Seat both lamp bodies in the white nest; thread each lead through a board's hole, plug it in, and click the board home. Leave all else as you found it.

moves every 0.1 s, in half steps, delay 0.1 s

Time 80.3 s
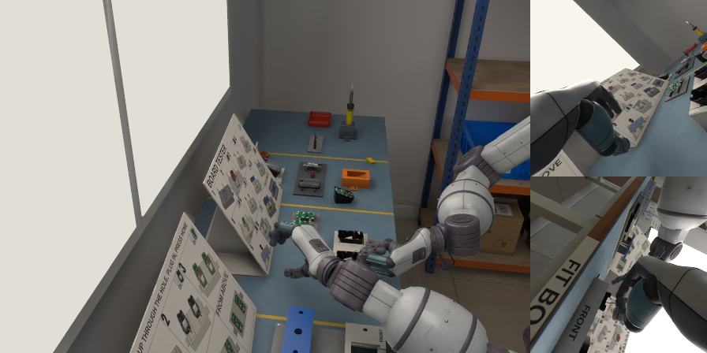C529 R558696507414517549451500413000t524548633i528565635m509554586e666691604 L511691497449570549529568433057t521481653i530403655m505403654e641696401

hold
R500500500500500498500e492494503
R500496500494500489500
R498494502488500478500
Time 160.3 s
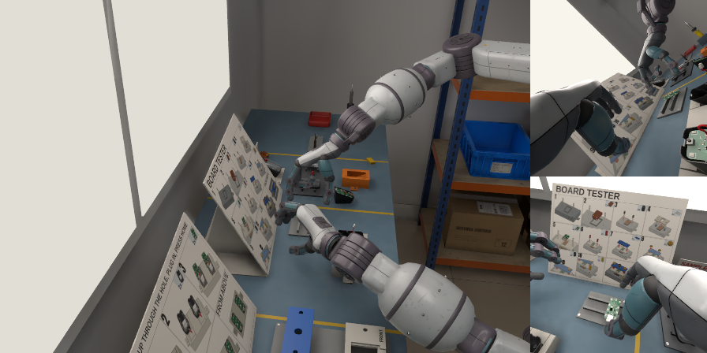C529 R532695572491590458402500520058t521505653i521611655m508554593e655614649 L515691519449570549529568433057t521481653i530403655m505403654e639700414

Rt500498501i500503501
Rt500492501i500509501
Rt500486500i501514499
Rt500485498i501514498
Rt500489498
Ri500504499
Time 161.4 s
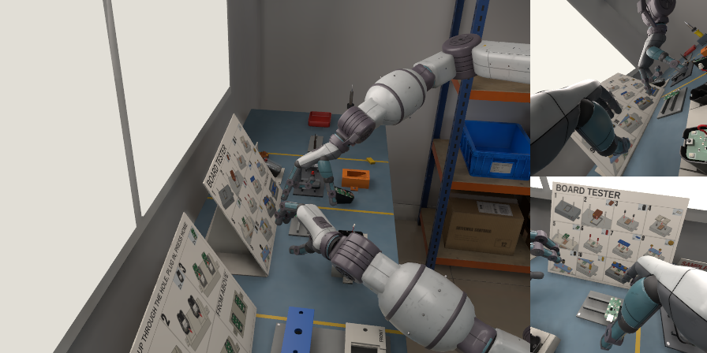C529 R532697571491590458402500520082t522489652i522627653m508554593e654616648 L515691519449570549529568433057t521481653i530403655m505403654e639700414

R495536493t500509501i500491501
R497536492500498500500t500511501i500489501
R499526494t500511500i500490500
R499520496t500510500i500490500
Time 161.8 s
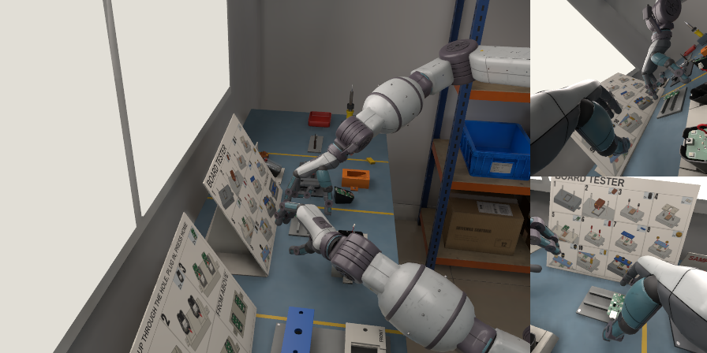C529 R531704570492590458402500519062t522502654i522614655m508554593e653619647 L515692519449570549529568433057t521481653i530403655m505403654e639700414

R500516498t499500500i500499500
R500512500t500503500i500496500m501500497
R500510500t500501500i500498500m501500500
R500506500t500503500i500496500m500500501
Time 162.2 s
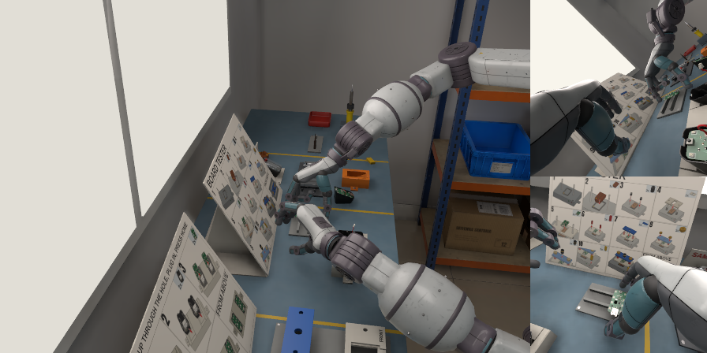C529 R531707570492591458402500519055t522506654i522608655m509554591e652621646 L515691519449570549529568433057t521481653i530403655m505403654e639700414

Rt500503500
Rt500501500
Rt500503500i500497500m500500497
Rt500501500i500498500m500501500
Rt500504500i500495500m500500501
Rt500507500i500493500
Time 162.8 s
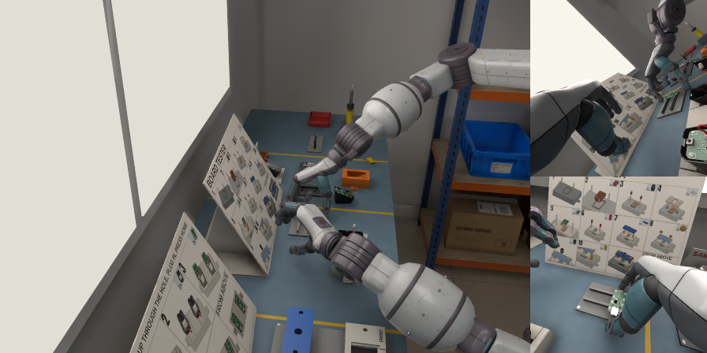C529 R531707570492590458402500520049t522509654i522604655m508555592e652621646 L515691519449570549529568433057t521481653i530403655m505403654e639700414

Rt500509500i500491500
Rt500510500i500496500
Rt500498500i500499500
Rt500499499i500496499m500500498
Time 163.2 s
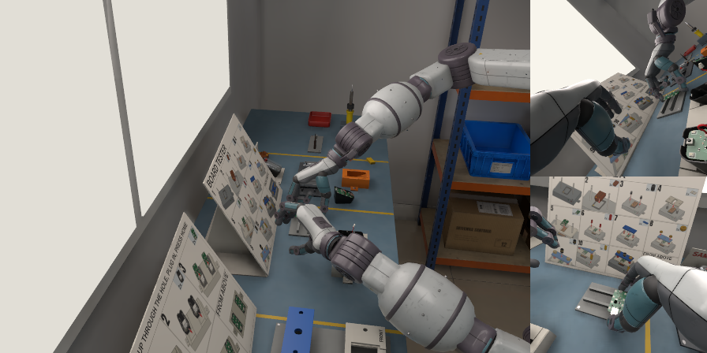C529 R531707570492590458402500519038t521518654i522599655m508554593e652621646 L515691519449570549529568433057t521481653i530403655m505403654e639700414

Rt500501499i500494499m500499496
hold
Rm500500496
Rm500500496
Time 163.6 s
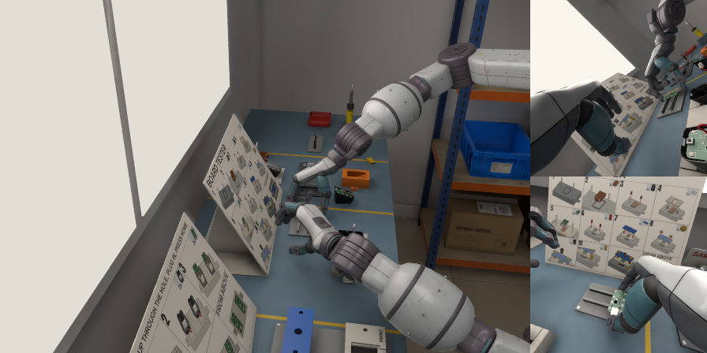C529 R531707570492590458402500519038t522517653i521598654m508553589e652621646 L515692519449570549529568433057t521481653i530403655m505403654e639700414

Rm500500496
Rm500500496
Rm501500496
R502494500m501501497e500492500
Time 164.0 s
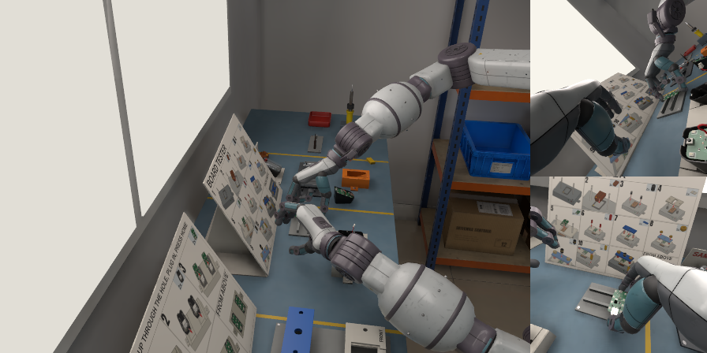C529 R531707570492590458402500519038t521518653i521598654m509554583e652621646 L515692519449570549529568433057t521481653i530403655m505403654e639700414

R504486499m500501498e500488502
R509464494500502502500e508484509
R516446487501504504500t500506500i500494500m500501499e516484514
R524422476501506506500i501494500e521478517
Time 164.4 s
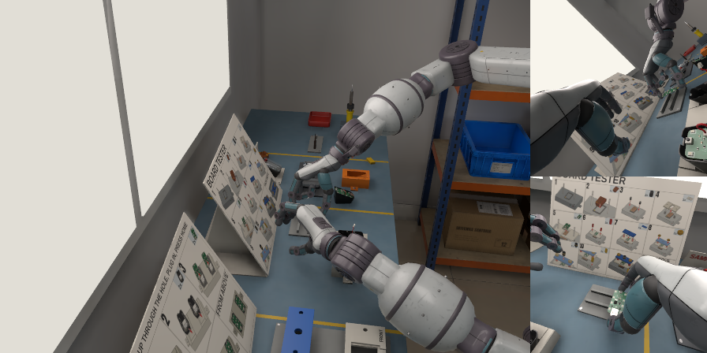C529 R533701568490590459402499521038t521517653i521596654m509555581e654618648 L515692519449570549529568433057t521481653i530403655m505403654e640700414

R539414465501508506500
R558438448501510508500
R571460436500512512500
R579486428500514512500e521536503
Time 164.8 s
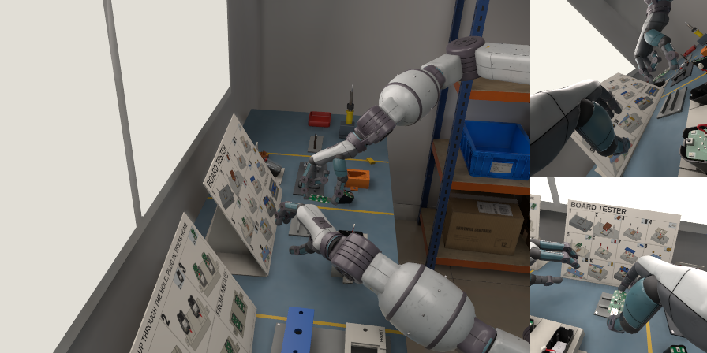C529 R543687558481590460404492528038t521517653i522596655m509555581e660619651 L515691519449570549529568433057t521481653i530403655m505403654e640700414

R581498426500514514500e512542496
R575504427500514514500e503544491
R567508436500512512500e495546485
R549506453499508508500e493534485
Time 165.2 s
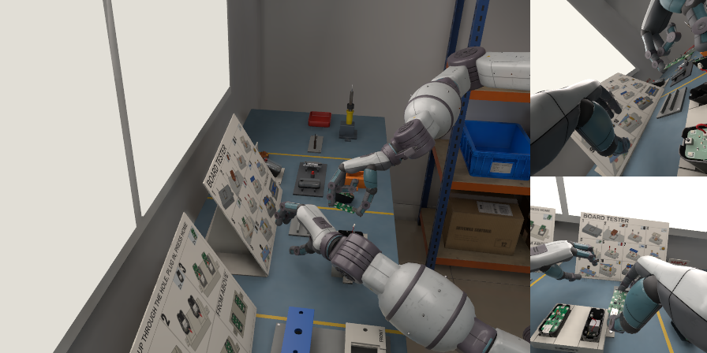C529 R558687544468588464409483537038t521517653i522596655m509555581e662627650 L515691519449570549529568433057t521481653i530403655m505403654e640700414

R532508471499506504500
R514504486
hold
hold
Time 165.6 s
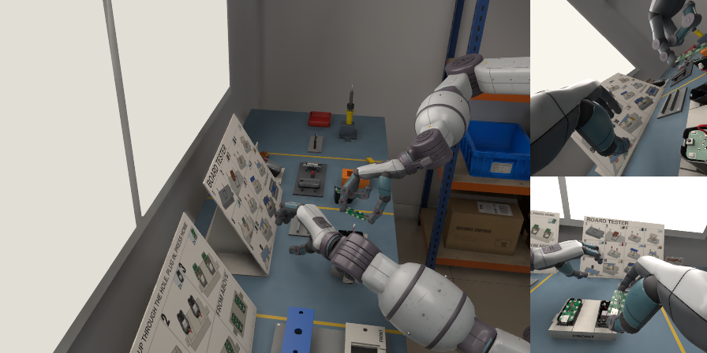C529 R562688540466587464410481540038t521517653i522596655m509555581e661631648 L515691519449570549529568433057t521481653i530403655m505403654e639700414

hold
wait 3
R498502488
R494504477t501506500
R493504471
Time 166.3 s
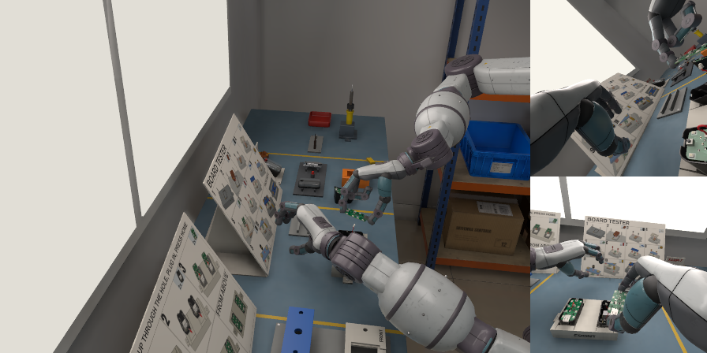C529 R562688538466587464410481540038t521517653i522596655m509555581e659632647 L515691519449570549529568433057t521481653i530403655m505403654e640700414

R492504475
R495504485
R497504494
R498506500
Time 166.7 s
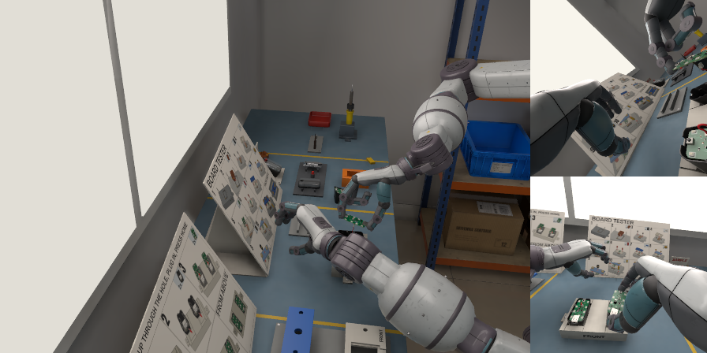C529 R560689534466587464410481540038t522517653i522596655m509555581e656634644 L515691519449570549529568433057t521481653i530403655m505403654e640700414

R498506500
R498504500
hold
hold
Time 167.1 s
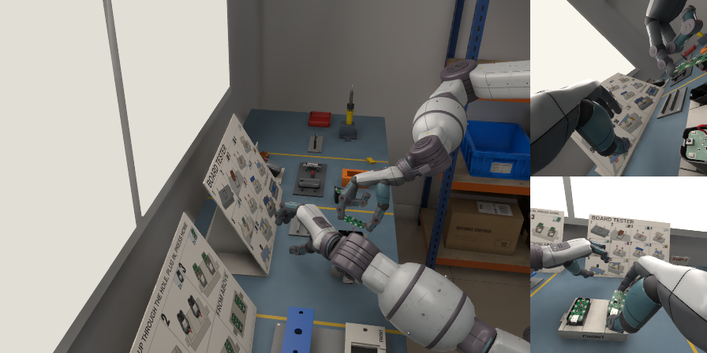C529 R560690534466587464410481540038t522517653i522596655m509555581e656634644 L515691519449570549529568433057t521481653i530403655m505403654e640700414

hold
R500502500
R498506500
R496508501e496498499
R496508499
R498506498
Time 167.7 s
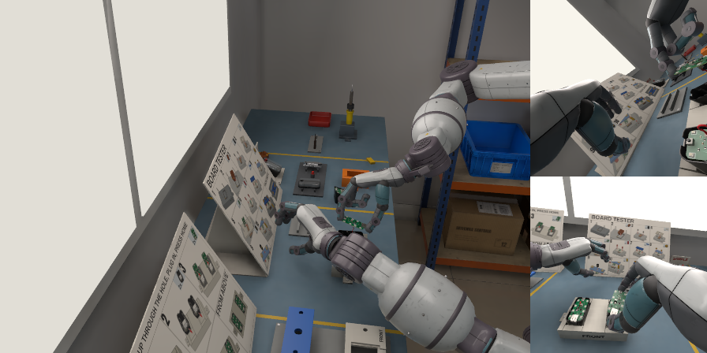C529 R559691535466587464410481540038t522517653i522596655m509555581e656634644 L515692519449570549529568433057t521481653i530403655m505403654e640700414

R498506500
R498506502
R498506500
hold
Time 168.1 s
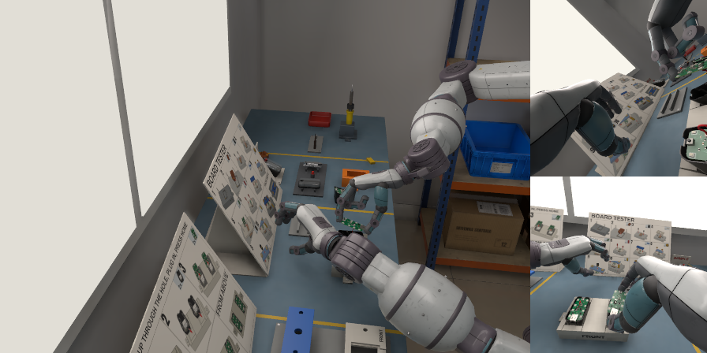C529 R559692535466587464410481540038t522517653i522596655m509555581e656635644 L515691519449570549529568433057t521481653i530403655m505403654e639700414

R500502500
hold
hold
hold
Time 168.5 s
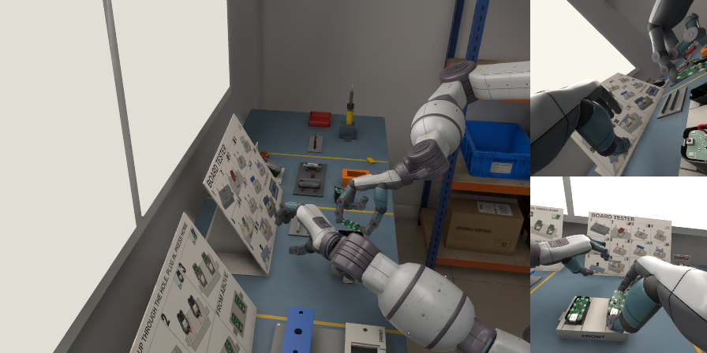C529 R559692535466587464410481540038t522517653i522596655m509555581e656635644 L515691519449570549529568433057t521481653i530403655m505403654e639700414

R494508503502488489500
R491516506503478481500
R487514506500476476500
R484512503499478472500e476448502
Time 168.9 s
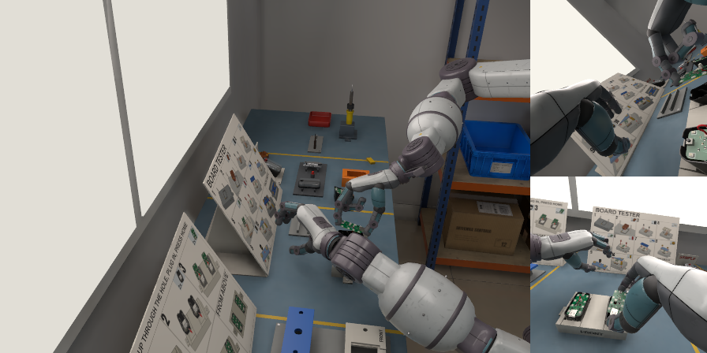C529 R558695535477590462406489531038t522517653i522596655m509555581e654630645 L515691519449570549529568433057t521481653i530403655m505403654e639700414

R480508501499480470500
R479506497497482472500
R484508499499488484500
R490506502500496498500
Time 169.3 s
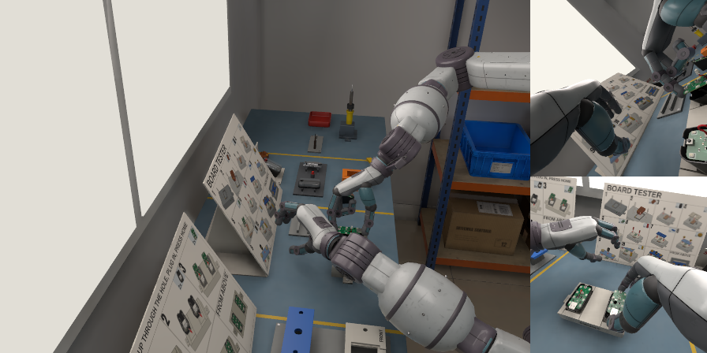C529 R555697535500591459402508518038t522517653i522596655m509555581e648622643 L515692519449570549529568433057t521481653i530403655m505403654e640700414

R504504501502500512500
R514498498503500520500
R519498495504500526500
R517500495504500526500e526526508
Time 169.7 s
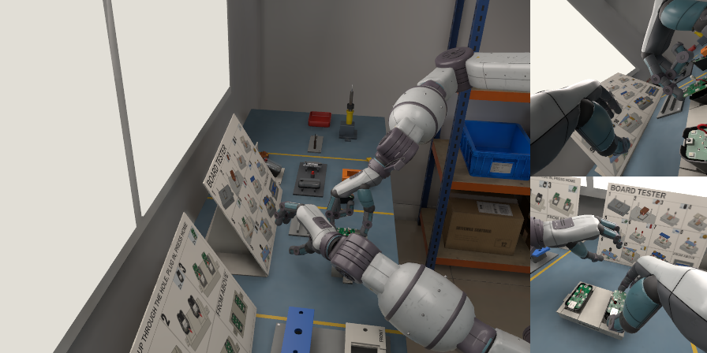C529 R556697535492592461401499517038t522517653i522596655m509555581e652626645 L515691519449570549529568433057t521481653i530403655m505403654e639700414

R512502496501500516500
R504500497499500506500
R500502500
hold
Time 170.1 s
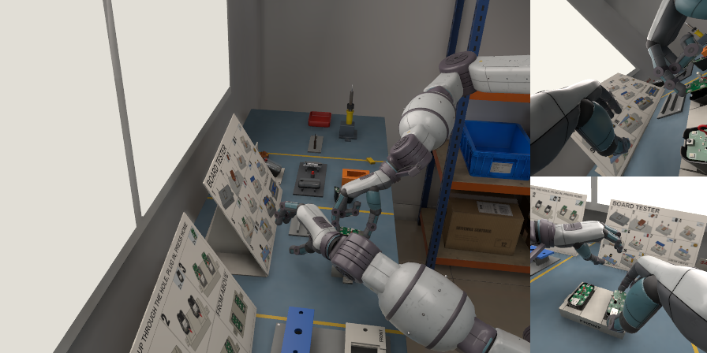C529 R558698534483591462402489517038t522517653i522596655m509555581e654628645 L515691519449570549529568433057t521481653i530403655m505403654e640700414

hold
hold
hold
hold
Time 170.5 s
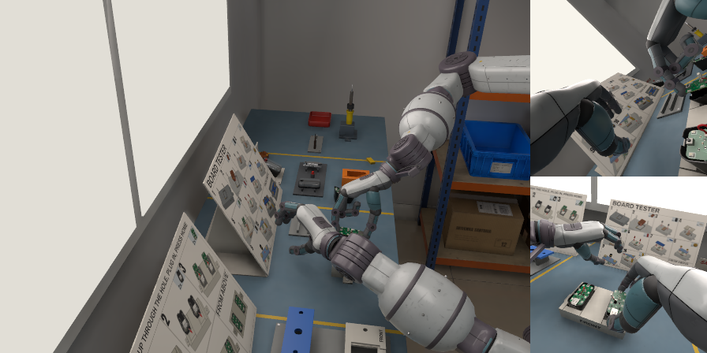C529 R558698534483591462402489517038t522517653i522596655m509555581e654628645 L515691519449570549529568433057t521481653i530403655m505403654e640700414

R500502500500500502500
R502504500
R502506502499500504500
R502506502
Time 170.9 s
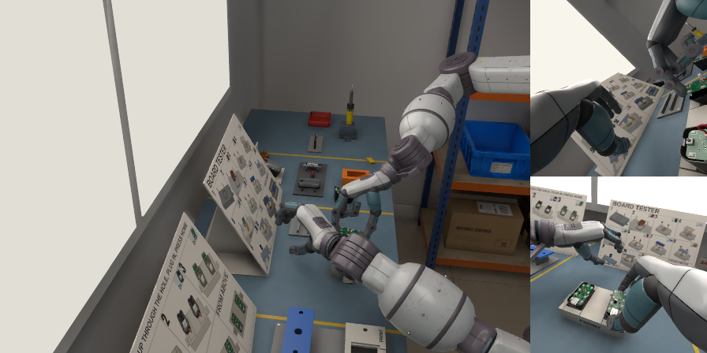C529 R558698534482591462402488517038t522517653i522596655m509555581e655629645 L515691519449570549529568433057t521481653i530403655m505403654e640700414

R502508502499498504500
R502508500499498504500
hold
R500508498
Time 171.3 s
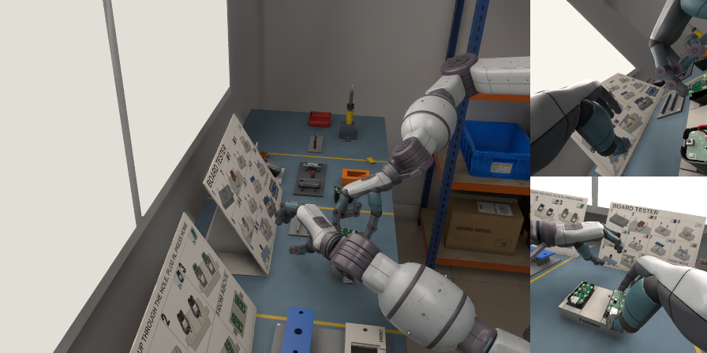C529 R558698534480590461402485516038t523518653i522596655m509555581e656630646 L515691519449570549529568433057t521481653i530403655m505403654e640700414

hold
hold
hold
Rt499504500i500495500
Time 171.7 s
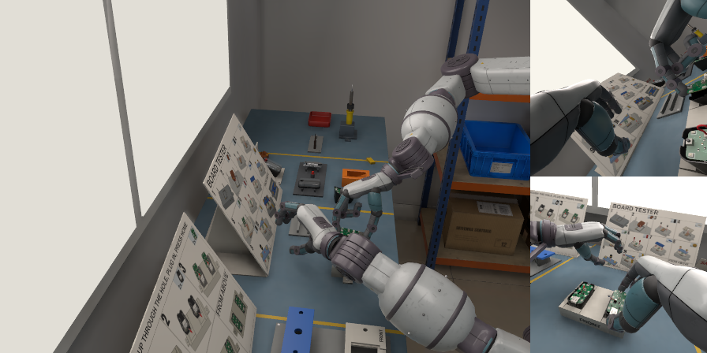C529 R558698534480590461402486516038t523518653i522596655m509555581e656630646 L515691519449570549529568433057t521481653i530403655m505403654e640700414

Rt498496501i499505501m500499502
Rt498485501i499517501m500499506
Rt499474500i500529499m500499509
Rt498471498i501523498m499499509
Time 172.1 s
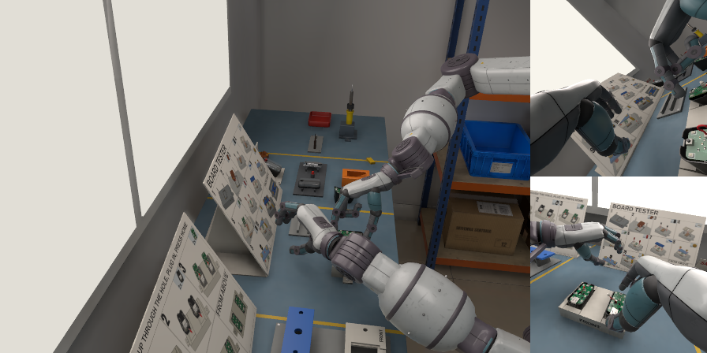C529 R558699534480590461402486516060t522504655i521615656m509554587e656630646 L515692519449570549529568433057t521481653i530403655m505403654e640700414

Rm499500506
Rt500492498i501506499
Ri500503499m500501501
hold
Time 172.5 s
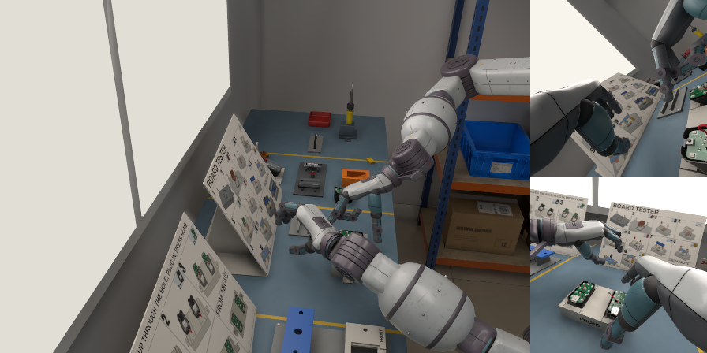C529 R558699534480590461402485516085t522486652i522628653m508554593e656631646 L515691519449570549529568433057t521481653i530403655m505403654e640700414

hold
R500494500t500503501i500496501
R500486500t500507502i500492502
R500482500t500510501i500491501
R500484500t500511500i500493499
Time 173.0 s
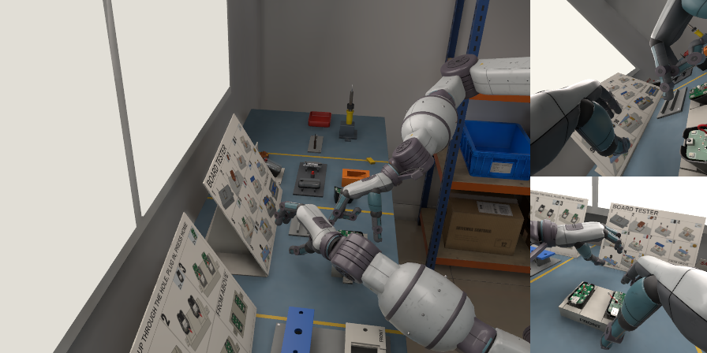C529 R558698534480590461402485516075t522491653i522619656m508554593e656630646 L515691519449570549529568433057t521481653i530403655m505403654e640700414

Rt500510499i500496498
R500496500t500510500i500497498
Rt500510500i500496499
Rt500509499i500493500
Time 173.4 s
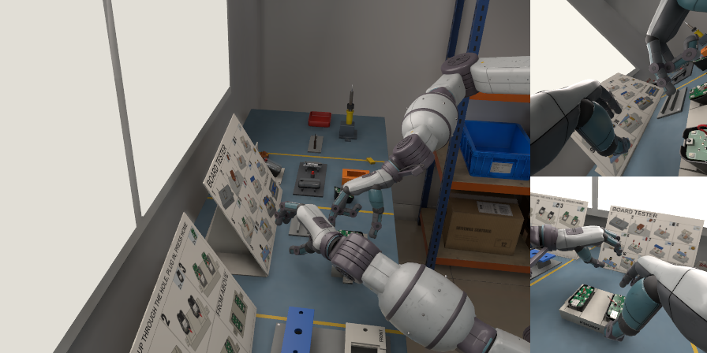C529 R558696534480590461402485516058t522505653i522612655m508554593e657629646 L515691519449570549529568433057t521481653i530403655m505403654e640700414

Rt500510493i500490495
Rt501511486i500490490
Rt502510482i502491485
Rt502506487i503492486
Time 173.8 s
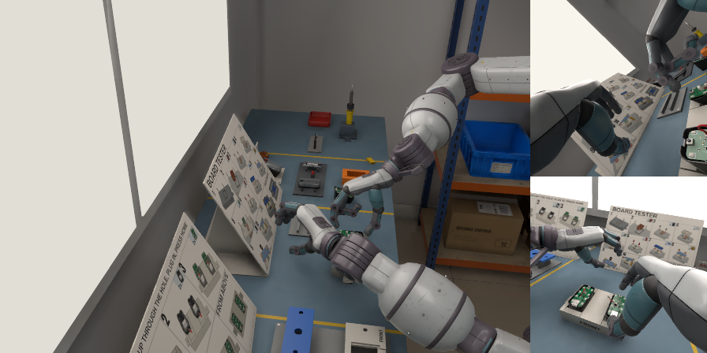C529 R558696534480590461402485516036t523520643i522598647m508554593e657629646 L515691519449570549529568433057t521481653i530403655m505403654e640700414

Rt501506494i502491491
Rt500508498i501491496
Rt500510499i501490499
Rt500507500i501490500
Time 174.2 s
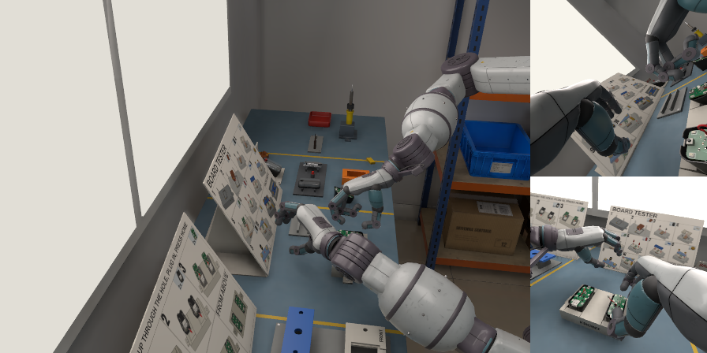C529 R558696534480590461402485516021t524529633i525586635m508554593e657629646 L515691519449570549529568433057t521481653i530403655m505403654e640700414

Rt500505500i500495500
Rt500506500i500496500
Rt500496500
Rt500498499i501495499m500500497
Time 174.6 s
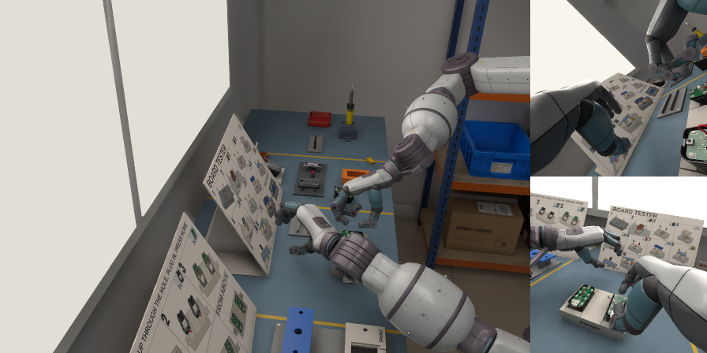C529 R558696534480590461402485516009t524537633i526579635m508554593e657629646 L515691519449570549529568433057t521481653i530403655m505403654e640700414

Rt500499500i500499500m501500500
Rt500503500m500500501
Rt500504500
R504496499t500501500i500499500
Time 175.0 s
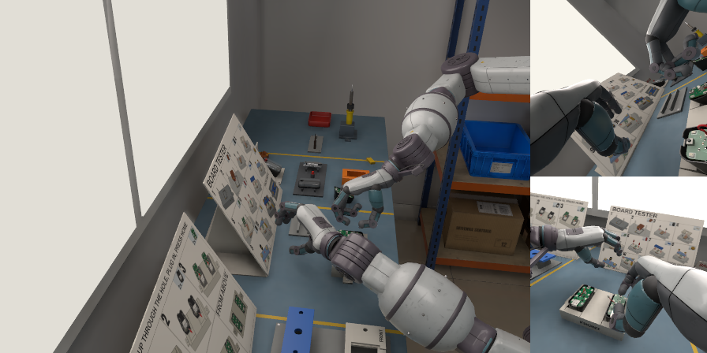C529 R558696534480590461402485516010t524536633i526577635m509554593e657629646 L515691519449570549529568433057t521481653i530403655m505403654e640700414

R510490498t500502499i500497499m500500497
R514486498504492501500t500502500i500501500m500500501
R513488496509482503500m500500501
R510492496511474502500e495466507
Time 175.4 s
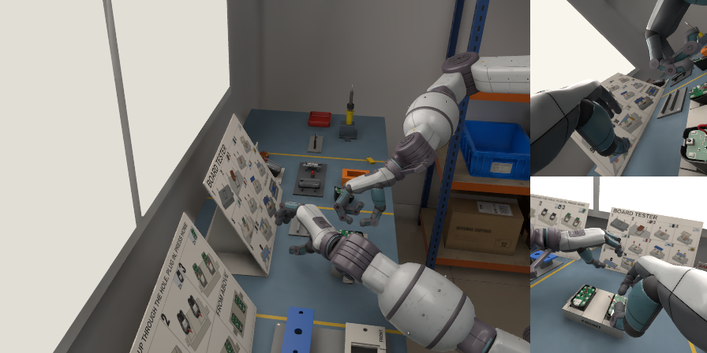C529 R560694534481590462402484512007t524538633i526577635m508554592e657627647 L515691519449570549529568433057t521481653i530403655m505403654e640700414

R504496497512470502500e491460506
R500500500515466504500
R500500498515466504500
R502504498514466502500
